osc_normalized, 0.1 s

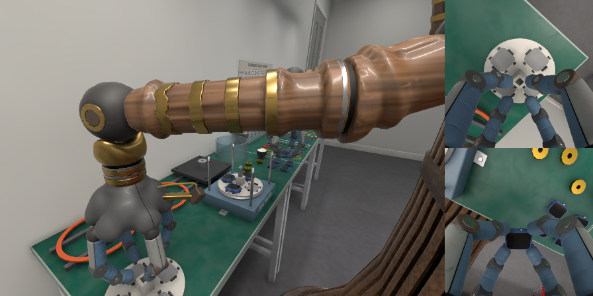R 364 -232 912, 1 0 -100, -25 -97 0, 44, tips 0 -32 178, 31 0 178, 0 32 178, -32 -1 178. L 433 392 872, 0 0 -100, -99 14 0, 34, tips 0 27 179, 27 0 179, 0 -27 179, -27 0 179. Camera 155 545 1205, 51 -79 -34, -84 -55 1

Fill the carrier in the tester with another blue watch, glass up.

[0.001, 0.018, 0.129, 0.002, -0.001, 0.321, 0.70, 0.000, 0.000, 0.000, 0.000, 0.000, 0.000, 0.000, 0.000, 0.000, 0.000, 0.000, 0.000, 0.000, 0.000, 0.000, 0.000, 0.000, 0.000, 0.64, 0.000, 0.000, 0.000, 0.000, 0.000, 0.000, 0.000, 0.000, 0.000, 0.000, 0.000, 0.000]
